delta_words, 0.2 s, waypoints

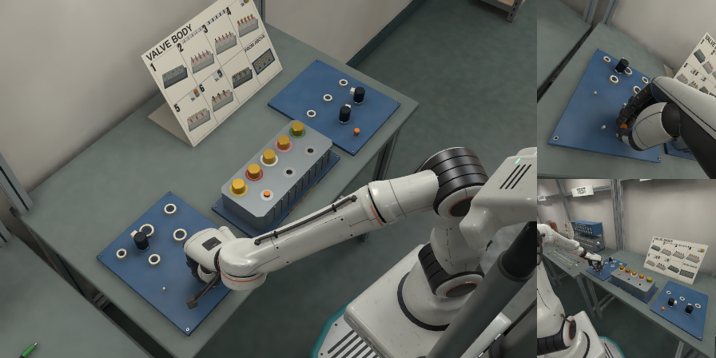R -142 1192 574, 0 100 0, -59 0 81, 7, tips 22 51 177, 34 77 179, 9 82 178, -14 57 94, -31 56 85. Base. Camera 1224, 0 81 59, 100 0 0

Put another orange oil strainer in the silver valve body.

R up 3 close 7t500506497i499499499m500498498r500500496l501501496 B500500500
